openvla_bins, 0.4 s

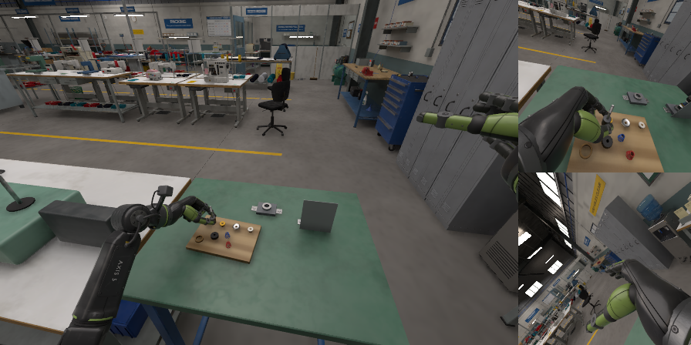R 292 -93 306, -32 -53 78, 94 -27 21, 96, tips 15 -12 123, 21 106 124, 4 106 125, -13 107 122, -28 104 102. L -146 141 644, 76 51 39, 8 53 -84, 5, tips 15 -33 124, 16 -61 125, 6 -45 62, -10 -43 56, -22 -42 51. Base. Camera 536, 0 -84 -54

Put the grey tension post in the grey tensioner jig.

128 128 128 128 128 128 255 128 128 128 128 128 128 128 128 128 128 128 128 128 128 128 183 104 164 128 127 130 0 128 128 128 128 128 128 128 128 128 128 128 128 128 128 128 128 128 128
